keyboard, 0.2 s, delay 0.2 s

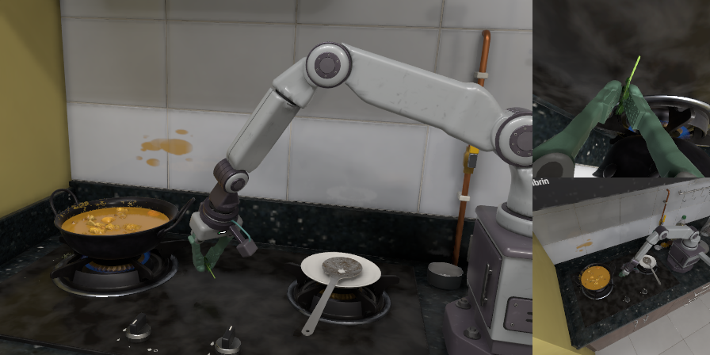R -105 407 889, -25 90 35, -83 0 -57, 3. Camera 1373, 1 25 97, 100 -4 0

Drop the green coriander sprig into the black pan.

> d4 r24 s1 k4 e6 j3
